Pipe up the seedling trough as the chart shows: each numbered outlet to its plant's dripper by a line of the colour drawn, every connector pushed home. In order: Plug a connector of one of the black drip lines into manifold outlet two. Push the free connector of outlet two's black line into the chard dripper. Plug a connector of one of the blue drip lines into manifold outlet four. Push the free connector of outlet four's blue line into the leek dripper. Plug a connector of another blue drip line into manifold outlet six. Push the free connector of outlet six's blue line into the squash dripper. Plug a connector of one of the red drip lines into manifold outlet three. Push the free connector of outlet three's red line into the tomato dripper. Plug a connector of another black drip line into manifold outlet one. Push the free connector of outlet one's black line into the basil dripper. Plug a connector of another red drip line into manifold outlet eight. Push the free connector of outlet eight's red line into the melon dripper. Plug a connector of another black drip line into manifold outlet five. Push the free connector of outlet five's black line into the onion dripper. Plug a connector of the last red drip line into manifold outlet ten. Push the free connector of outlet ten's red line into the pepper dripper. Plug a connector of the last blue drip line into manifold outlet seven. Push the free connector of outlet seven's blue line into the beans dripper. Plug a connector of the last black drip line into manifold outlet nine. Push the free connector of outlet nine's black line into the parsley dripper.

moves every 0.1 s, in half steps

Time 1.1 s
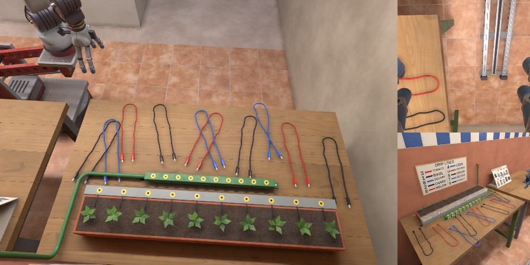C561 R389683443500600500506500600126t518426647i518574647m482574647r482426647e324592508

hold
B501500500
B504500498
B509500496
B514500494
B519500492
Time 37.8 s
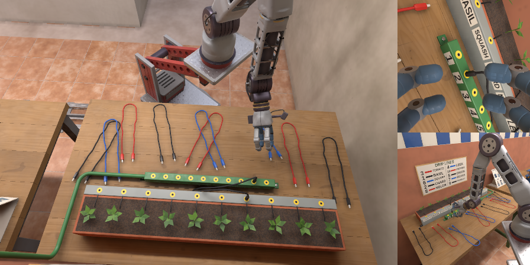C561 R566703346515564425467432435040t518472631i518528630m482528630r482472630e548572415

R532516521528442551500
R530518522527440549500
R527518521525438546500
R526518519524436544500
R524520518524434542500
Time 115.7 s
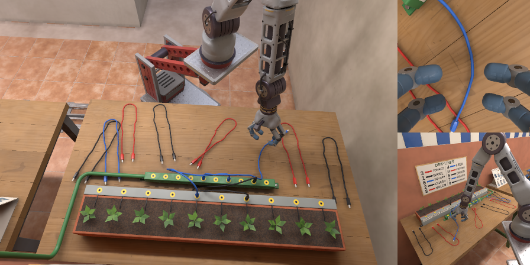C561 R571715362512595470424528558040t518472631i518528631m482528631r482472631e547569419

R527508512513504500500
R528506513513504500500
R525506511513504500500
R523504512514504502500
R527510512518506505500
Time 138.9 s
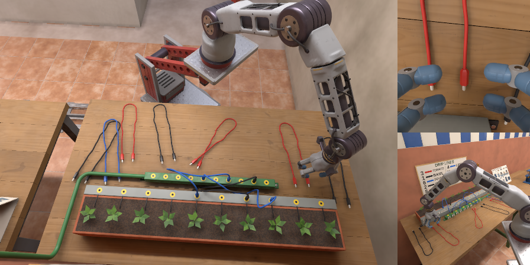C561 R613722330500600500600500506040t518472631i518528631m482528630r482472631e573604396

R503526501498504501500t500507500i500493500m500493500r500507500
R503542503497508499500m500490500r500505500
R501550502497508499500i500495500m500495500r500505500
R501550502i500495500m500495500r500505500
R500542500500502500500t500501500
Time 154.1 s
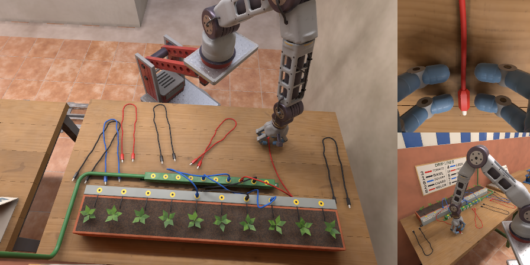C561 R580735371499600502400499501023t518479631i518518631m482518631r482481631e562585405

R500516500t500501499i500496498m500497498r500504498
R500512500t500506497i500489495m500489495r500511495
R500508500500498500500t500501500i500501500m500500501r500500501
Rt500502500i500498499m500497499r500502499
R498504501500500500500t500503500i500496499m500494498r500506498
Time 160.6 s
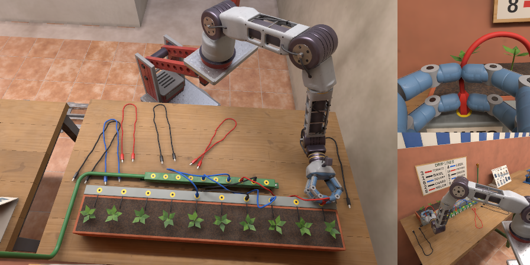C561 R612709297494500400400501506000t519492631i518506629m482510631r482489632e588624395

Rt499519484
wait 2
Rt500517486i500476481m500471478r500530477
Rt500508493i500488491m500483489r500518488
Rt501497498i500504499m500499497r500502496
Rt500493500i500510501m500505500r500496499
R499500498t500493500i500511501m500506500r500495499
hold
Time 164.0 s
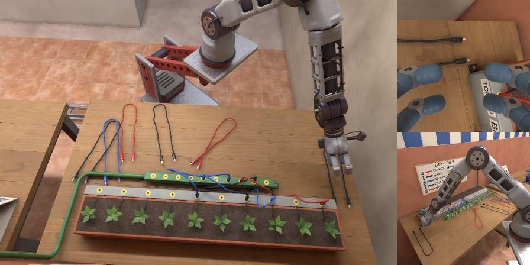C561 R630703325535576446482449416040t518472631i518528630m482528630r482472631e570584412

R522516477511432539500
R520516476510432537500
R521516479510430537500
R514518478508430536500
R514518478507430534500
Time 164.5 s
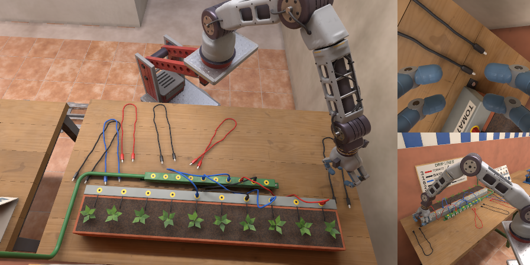C561 R634708320531591474549461422040t518472631i518528630m482528630r482472631e571594402

R513522476509430533500
R511524475509430533500
R508526474507430534500
R508528474506430532500
R509532476507432530500
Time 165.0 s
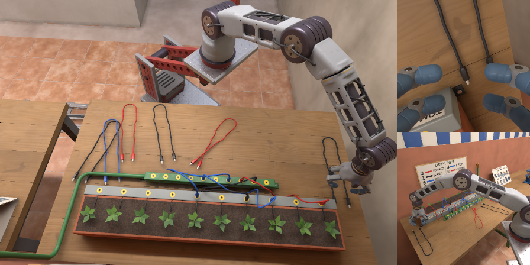C561 R636715314512599495593487467040t518472631i518528630m482528630r482472631e578615392

R505536478506440528500
R504534485506456522500
R502530490503476512500
R502520495500490504500
R501510497
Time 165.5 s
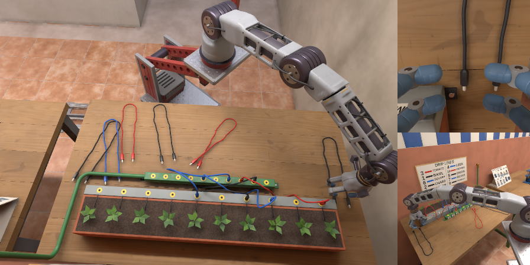C561 R636722311500600500600500494040t518472631i518528630m482528630r482472631e584638387

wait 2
R500500500
R500506500500502500500t500505500i500497500m500497500r500504500
R500518500500504500500t500507500i500493500m500493500r500507500
R502534499500504500500i500490500m500490500r500510500
R502550499498506501500i500495500m500495500r500505500
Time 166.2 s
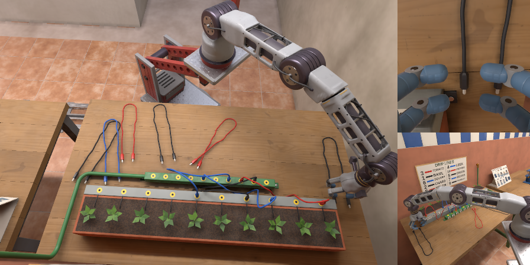C561 R636725311500600500600500492029t518478631i518523631m482522630r482478631e584640387

R502554499i500495500m500495500r500505500
R502546499t500501500
R501536497t500502500r500502500
R499528498t500499500m500499500
R500520500t500504498i500493497m500493497r500507497
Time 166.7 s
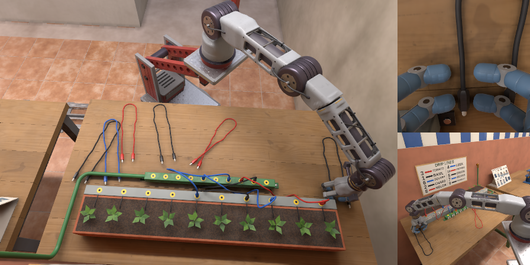C561 R636736311499600499599500490022t518480631i518518630m482518630r482482631e585648387

R500512500499502498500t500501500i500499500m500500501r500501500
R500508500t500503499i500497499m500498499r500502499
R500504500500500500500t500501501i500503501m500503501r500497501
Ri500503501m500502501r500497501
R500504500t500502501i500498501m500498501r500502501
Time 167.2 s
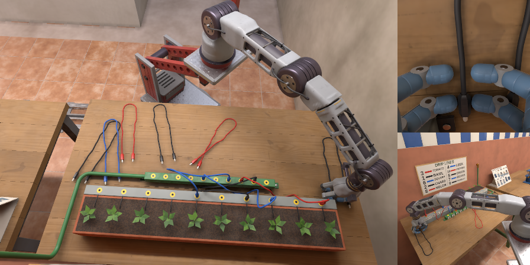C561 R636738311500600499599500489017t518483629i518516629m482516630r482484630e585648386

Rt500505501i500496501m500496501r500504501
hold
Rt500504501i500496501m500495501r500505501
Rt500503501i500496501m500501500r500499500
Rt500503501i500495501m500501500r500499500
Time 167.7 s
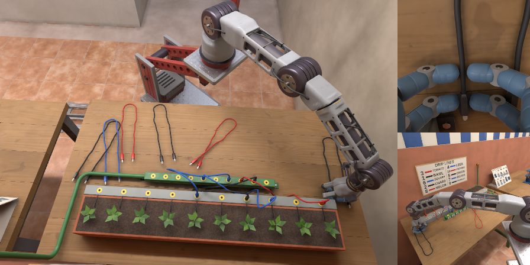C561 R636737311500600499599500489006t518489631i518511631m482513631r482487631e585648386

Rt500504500i500495500
Rt500504500i500495500
Rt500504500i500495500
Rt500504500i500494500
Rt500503497i500493496m500493497r500507497
Rt500511491i500482487m500482489r500518489
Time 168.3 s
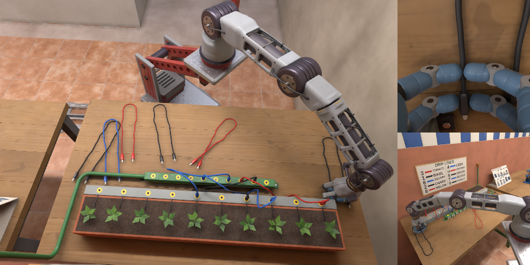C561 R636737311500600499599500489001t518491631i518508631m482513630r482487630e585648386

Rt500515488i500476481m500477484r500523484
Rt500513492i500480487m500482489r500518489
R500502500t500509494i500484490m500486492r500514492
R498494501t500507496i500488493m500490495r500511495
R498484501t500504497i500492496m500494498r500506498
R500472500t500505497i500491495m500493497r500507497
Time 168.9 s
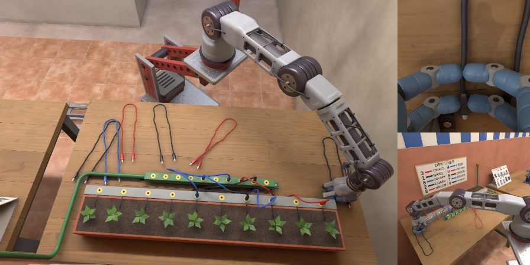C561 R636736311500600499599500489000t518491630i518507631m482511629r482488629e585647387

R500468500t500506496i500490494r500508496
R501468502t500507496i500489494m500492496r500509496
R500474500i500489493m500491495r500510495
R500484500t500508495i500488492m500490495
Ri500487492m500489494r500511494
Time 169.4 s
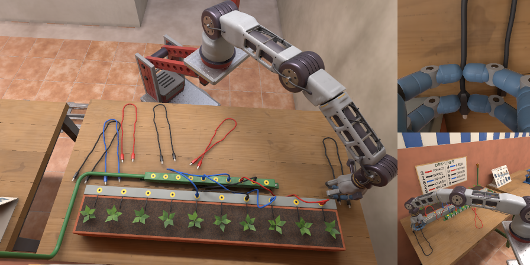C561 R636729311500600499599500489000t518491630i518507631m482511629r482488629e584642387

R500500500t500509495i500486491m500488494r500512494
Rt500509494i500485490m500488493r500513493
Rt500510494i500484490m500487493
Rt500510493i500484489m500486492r500515492
R497490503t500511493i500483488m500485491r500516491
R490472511i500482488
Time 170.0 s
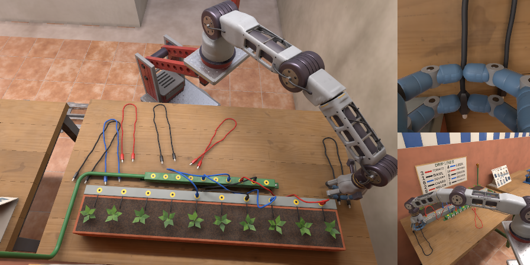C561 R636729311500600499599500489000t518492630i518507631m482511630r482488630e584641387

R479440525t500512492i500481487m500484490r500517490
R464404541500502500500m500483489r500518489
R456376553500508500500i500480486m500482489
R451362560500516500500t500513491i500479485m500481488r500519488
R451362562502526499500i500478484m500481487r500520487
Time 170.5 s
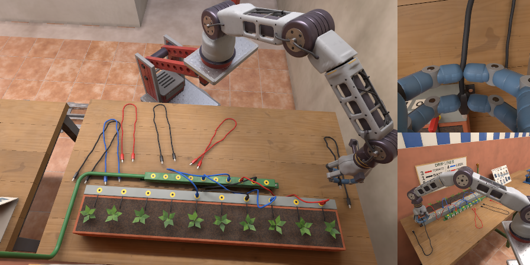C561 R628705321500600498599499484000t518492630i518507631m482511630r482489630e578608396

R450362563502534499500t500514490m500480486
R450366565503542501500i500477483m500479486r500521486
R451368566503548501500t500515489i500476482m500479485r500522485
R451370566503552501500m500478485
R449372567503552501500i500475481m500477484r500523484
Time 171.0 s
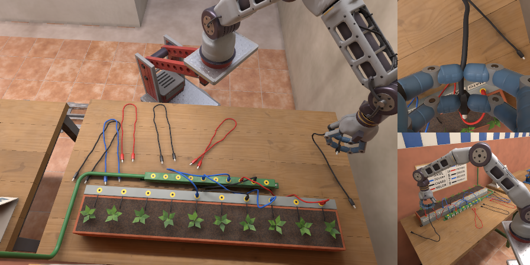C561 R615670338501600498586499449000t518493630i518507631m482511630r482489630e564579414

R446372569503552501500t500516488i500475480m500477483r500524483
R444374570502552499500i500474480m500476483
R445374571502554499500t500517487i500473479m500476482r500525482
R443376572503554501500i500473478m500475481r500526481
R439380574503554501500i500472477m500474480
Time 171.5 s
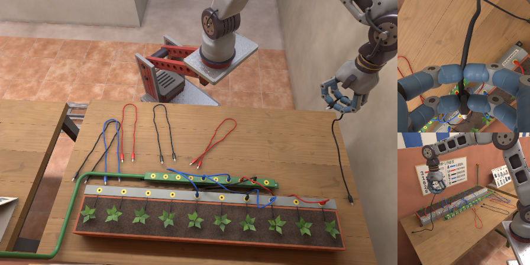C561 R601638356501600499555498416000t518493630i518507631m482511630r482488630e549561436

R436384576501554502500t500518486r500527480
R431394580503556501500i500471476m500473479r500528479
R426410582502560499500t500518485i500471475
R429450570502554499500m500473478
R447502548501540502500
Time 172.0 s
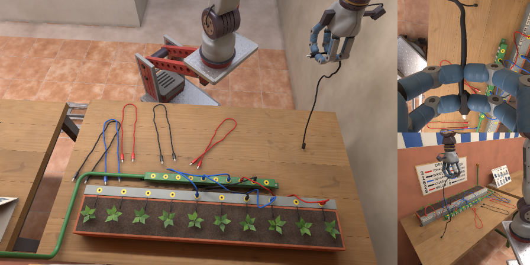C561 R584615375501600498509498400000t518493630i518507631m482511630r482489630e534553458

R470566516503528501500
R483616492503522501500
R492648473500518500500
R498656461500516500500
R500650452500518500500
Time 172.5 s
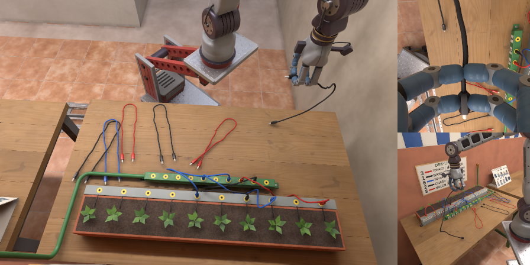C561 R579643374500600499489499401000t518493630i518507631m482511630r482489630e535554455

R500646438500524500500
R499632430493534494500
R493616422484546483500t500518486
R488594422470560472500
R485574423459568464500
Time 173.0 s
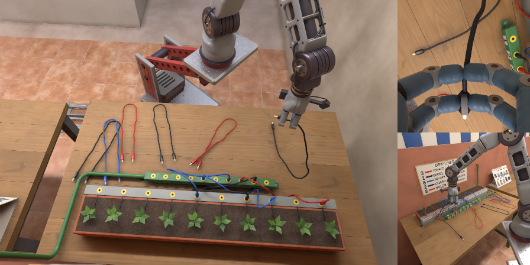C561 R578675356508599489456494411000t518493630i518507631m482511630r482489630e541560435

R485556428452572458500
R481548430447574456500
R480542432445570457500
R482538438444564460500
R481538440441558463500
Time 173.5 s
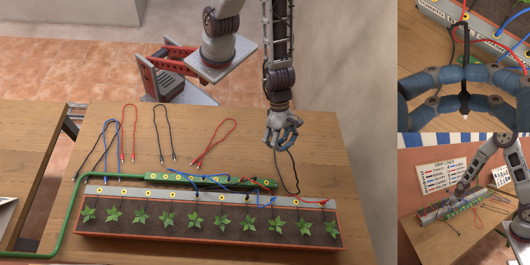C561 R574688337519578440410490458000t518493630i518507631m482511630r482489630e541563429

R483540444438552467500
R487542447437546472500
R490546450435538477500
R492550453433532482500
R496560462433526489500
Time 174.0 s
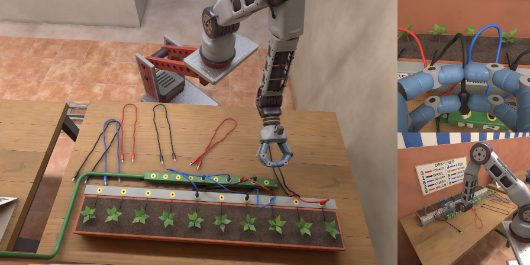C561 R569698323503532405400501497000t518493630i518507631m482511630r482489630e558585403

R498570472438520495500
R501568484453512499500
R502552490475506503500
R503530497
hold
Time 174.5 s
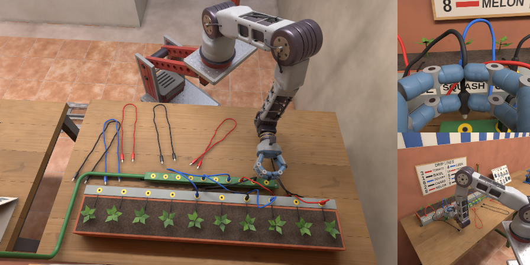C561 R569711320494501400400502506000t518493630i518507631m482511630r482489630e570615387

hold
hold
hold
R501512502
R502524504499500503500
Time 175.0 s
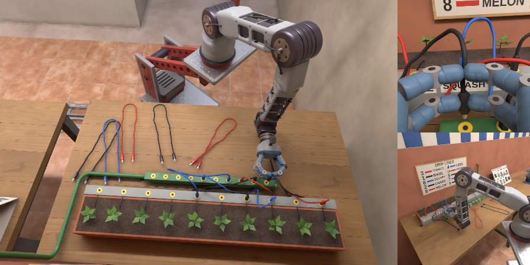C561 R569712320494501400400502506000t518493630i518507631m482511630r482489630e570616387

R503526501
R502516499
R500508496
R500508496
R499510498
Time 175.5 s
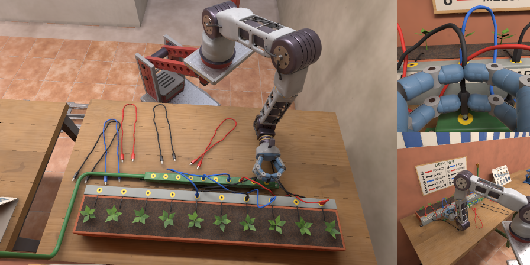C561 R569716319494500400400501506000t518493630i518507631m482511630r482489630e571621386

R500510500
R501516502m500472478
R501520502
R501522502
R501524502
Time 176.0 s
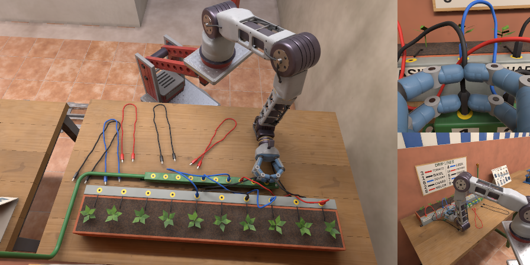C561 R569719320494500400400501506000t518493630i518507631m482511630r482489630e572623385

R501522502
hold
R501510502
R501502502
R500500500
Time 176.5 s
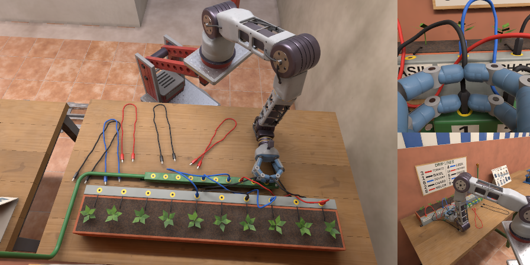C561 R569719320494500400400501506000t518493630i518507631m482511630r482489630e572623385

R500498500r500528478
hold
hold
R500500500t500516487i500473478m500474480r500526481
R501502502t500509493i500484488m500482489r500518490
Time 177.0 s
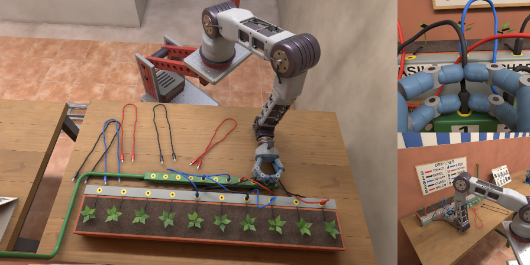C561 R569719320494500400400501506000t518493630i518507631m482511630r482489630e572623385

R502502508t500497499i500501498m500497498r500503499
R501502517t500497500i500503499m500499500r500501500
R502500528t500493501i500507500m500503500r500497500
R502498539t501496501i500504500m500500499r500499500
R502492547t500495500i500506500m500504499r500496500
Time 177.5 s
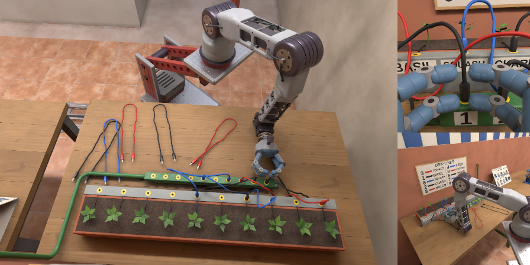C561 R569719326494500400400501506011t519486631i518513631m482513631r482487631e574623386

R502486556502500499500t500494500i500506500m500506500r500494500
R504476566514498498500t500492500i500509500m500509500r500491500
R504466571531496495500t500490500i500510500m500511500r500489500
R499462560548492489500t500491500i500510500m500510500r500490500
R497466546563490484500r500493500
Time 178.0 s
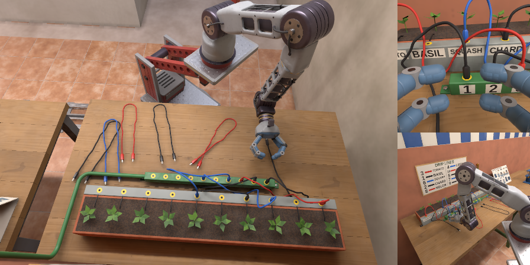C561 R570713341499525403400505503036t518474631i518525631m482526630r482475631e576606396

R497470537572488485500t500497500
R499474536574486488500
R501482535574484493500
R501488535573480497500
R502496532572476504500
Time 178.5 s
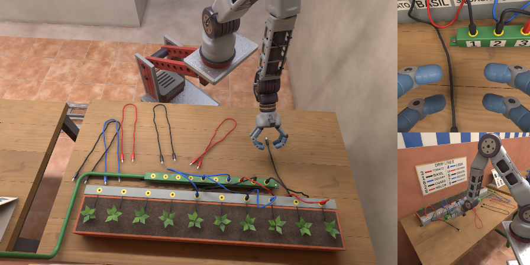C561 R571709351513576437401513496040t518472631i518528631m482528631r482472631e552572416

R503502530571472511500
R505512526568470519500
R502520523564470525500
R503530516558472526500
R505536511548476524500
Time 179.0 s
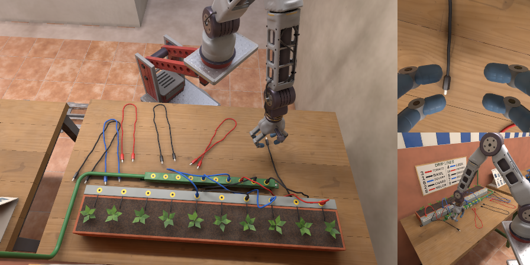C561 R571715359506599489403503476040t518472631i518528631m482528631r482472631e548571416

R502536505532486516500
R501528502516494510500
R500516500506498504500
R500508500
hold
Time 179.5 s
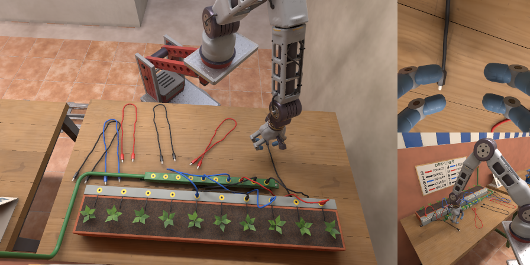C561 R571720360500600500404500472040t518472631i518528631m482528631r482472631e551577409

hold
R510508502500506500500t500504500i500498500m500498500r500502500
R519516507500512500500t500508500i500495500m500495500r500505500
R527526510500522500500t500507500i500491500m500491500r500505500
R526532513500530500500t500503500i500495500m500495500r500505500
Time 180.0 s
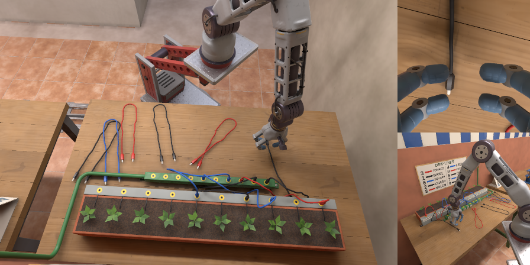C561 R575723362500600500402500483027t518479631i518522631m482522631r482476631e554579408

R525544511503528501500i500495500m500495500r500505500
R521550508502522499500t500501500i500496500m500497500r500505500
R513550505500512500500i500497500m500497500r500504500
R506542504t500503500
R503530501t500503498i500493497m500493497r500507497
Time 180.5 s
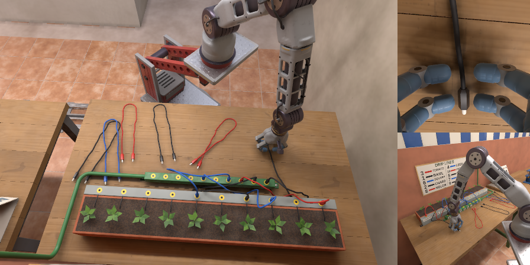C561 R579735363500600501400500496021t518481631i518518630m482518630r482482631e559587403

R500522500t500501500i500499500m500499500r500501500
R500516500t500501499i500498499m500498499r500503499
R500512500t500500501i500503501m500503501r500497501
R500508500i500503501
Ri500503502m500503502r500497502
Rt500502502i500498502m500498502r500502502
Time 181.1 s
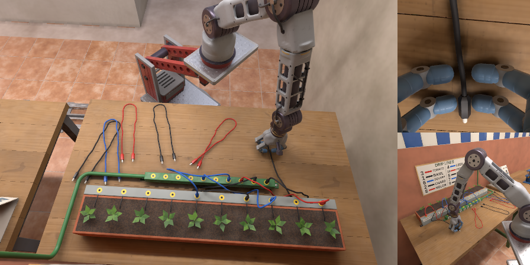C561 R579737363500600500400500495017t518483629i518516629m482516629r482484629e560589401

Rt500504501i500497501m500497501r500503501
R498508501t500504501i500496501m500496501r500504501
Rt500504501i500496501m500496501r500504501
Rt500503501i500496501m500501501r500499501
Rt500503501i500496501
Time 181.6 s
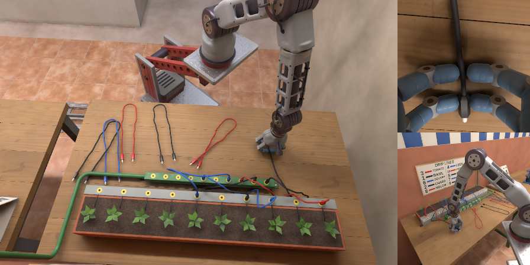C561 R579737363500600501400500496006t518489630i518511630m482514630r482486630e560589401

Rt500503500i500495500
Rt500503501
Rt500503501i500496501
Rt500503500i500495500
Rt500499500i500495500
Rt500506496i500489494m500489495r500511495
Rt500513490i500480485m500479486r500521486
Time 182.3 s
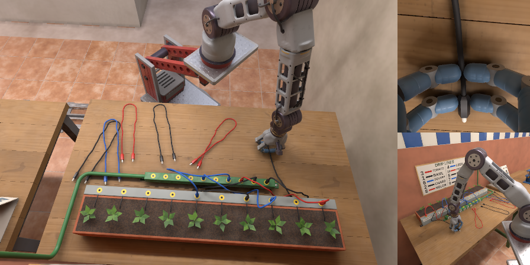C561 R579737363500600500400500496001t518490630i518508630m482513630r482487630e560589401

Rt500519486i500473477m500472479r500528479
R501504502m500474480
R499494503t500515489i500476482m500477484r500524484
R498484501t500513492i500479486m500480489r500520489
R500474500t500514491i500478485m500479487r500521487
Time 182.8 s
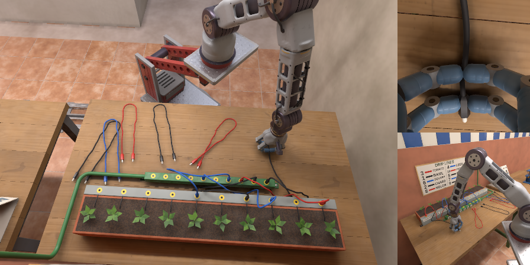C561 R579736363500600501400500495000t518492629i518507629m482511628r482489629e560588402

R500468500i500477484m500479486r500522486
R500466500t500515489i500476482m500478484r500523484
R500474500t500516488i500475481m500477483r500524483
R500486500m500476483r500524483
Rt500517488i500474480m500476482r500525482
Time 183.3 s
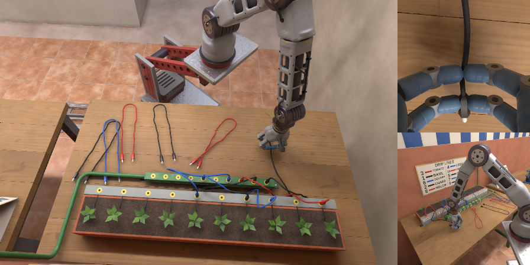C561 R579729363500600501400500495000t518493629i518507629m482510629r482489629e558583405

Rt500517487i500474479
Rt500518487i500473479m500474481r500526481
Ri500472478m500474480r500527480
R500498500
R499484498499500498500
R500464496494500496500t501518486
R499426489486502493500
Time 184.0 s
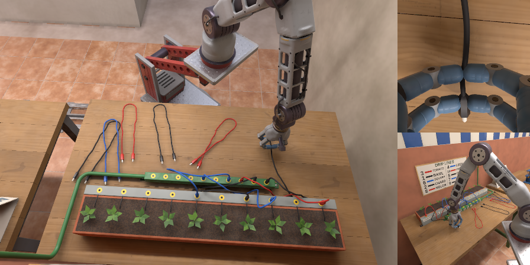C561 R578726363501600499400501495000t518493630i518507630m482510629r482489629e557581407

R501392482480502489500i500472477
R501370473471504485500
R502368466462504480500
R502372457457504478500t499518486
R504376450454506477500
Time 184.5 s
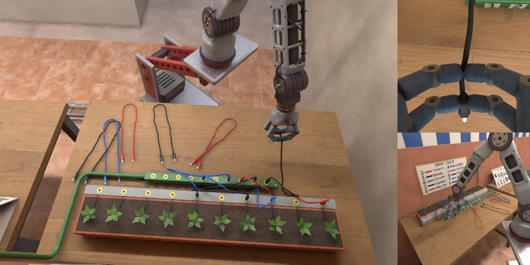C561 R579695354514595472401514496000t519493630i518507630m482510629r482489629e545563429

R506384442452506478500
R507388438449506479500
R510396430448506482500
R510400425446508483500
R512412415443510486500
